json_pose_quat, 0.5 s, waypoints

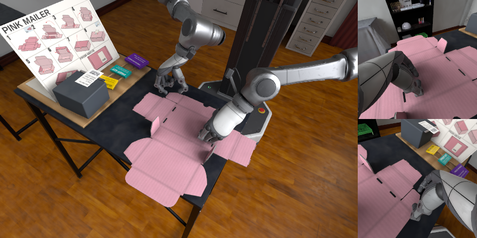R 562 -123 751, 12 34 -93, 33 -90 -29, 23, tips 15 23 122, 17 78 124, 7 47 80, -11 44 71. L 646 44 741, -7 -42 -90, -100 1 7, 2, tips 17 -35 118, 20 -60 119, 7 -46 79, -11 -44 70. Base. Camera 1060 160 1308, -57 -28 -78, -52 85 7
{"right": {"position": [0.562, -0.123, 0.751], "rotation": [0.162, -0.970, -0.158, -0.089], "gripper": 0.023, "thumb": [0.015, 0.023, 0.122], "index": [0.017, 0.078, 0.124], "middle": [0.007, 0.047, 0.080], "ring": [-0.011, 0.044, 0.071]}, "left": {"position": [0.646, 0.044, 0.741], "rotation": [0.178, 0.693, -0.686, 0.128], "gripper": 0.002, "thumb": [0.017, -0.035, 0.118], "index": [0.020, -0.060, 0.119], "middle": [0.007, -0.046, 0.079], "ring": [-0.011, -0.044, 0.070]}, "base": [0.000, 0.000, 0.000]}

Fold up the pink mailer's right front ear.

{"right": {"position": [0.563, -0.110, 0.753], "rotation": [0.162, -0.970, -0.158, -0.087], "thumb": [0.016, 0.023, 0.122], "index": [0.017, 0.077, 0.124], "ring": [-0.011, 0.043, 0.071]}, "left": {"position": [0.644, 0.045, 0.724], "rotation": [0.179, 0.695, -0.685, 0.126], "gripper": 0.011, "thumb": [0.017, -0.031, 0.122], "index": [0.018, -0.070, 0.123], "middle": [0.007, -0.047, 0.078]}}
